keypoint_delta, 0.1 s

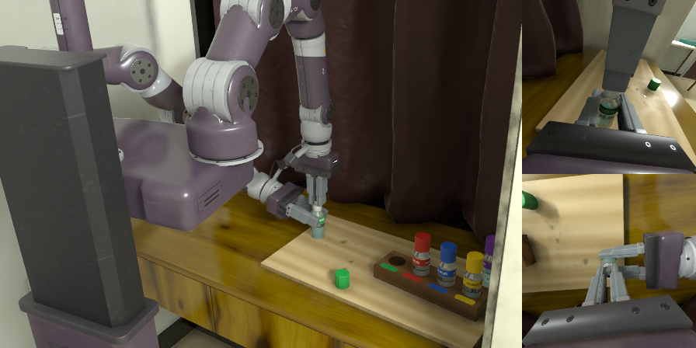R 95 653 1248, -1 100 -1, -82 0 57, 12. L 96 704 1246, 80 26 -55, -56 0 -83, 33. Base. Camera 770, -3 42 91, 100 6 0

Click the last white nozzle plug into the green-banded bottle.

R500499500508500494490500507 L500500500502500504497500497 B500500500
